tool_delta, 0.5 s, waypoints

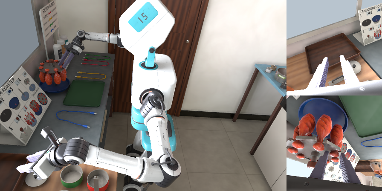R -498 772 1377, -44 67 -60, 80 0 -59, 35. L -339 666 477, -76 60 23, 29 0 96, 35. Base. Camera 1793, 6 58 81, 100 -10 0

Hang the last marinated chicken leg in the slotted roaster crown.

R495506463500499500525 L500500500 B500500500
